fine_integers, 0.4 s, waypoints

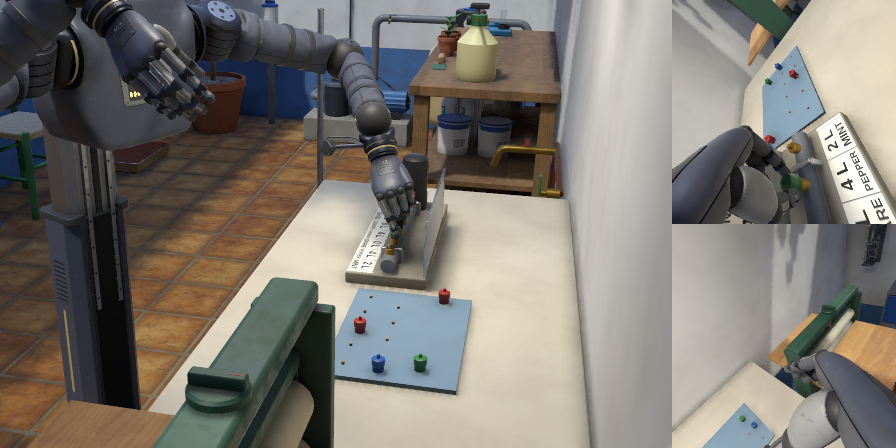R 525 -252 449, 43 61 -67, 76 -65 -10, 96, tips 15 -12 123, 21 106 124, 4 106 125, -13 107 122, -28 104 102. L 523 249 87, 25 14 -96, -62 79 -5, 5, tips 15 -33 123, 15 -61 125, 7 -45 63, -10 -43 56, -22 -42 51. Base. Camera 1359 -1049 696, -56 74 -36, 80 61 1
52455,-25217,44942,-23271,-10088,-9635,9600,1493,-1203,12306,2112,10563,12425,394,10632,12533,-1255,10667,12163,-2815,10435,10223,52300,24940,8688,-9406,26964,734,522,1513,-3253,12334,1546,-6077,12527,658,-4473,6289,-1014,-4343,5566,-2198,-4194,5051,0,0,0

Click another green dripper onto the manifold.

52709,-25181,44879,-23276,-10083,-9605,9600,1492,-1201,12307,2112,10562,12425,393,10631,12533,-1256,10666,12164,-2816,10434,10224,52240,24914,9013,-9400,27070,976,0,2163,-7681,9741,2583,-1442,9544,654,-4474,6279,-1026,-4369,5547,-2159,-4194,5049,12,0,-2
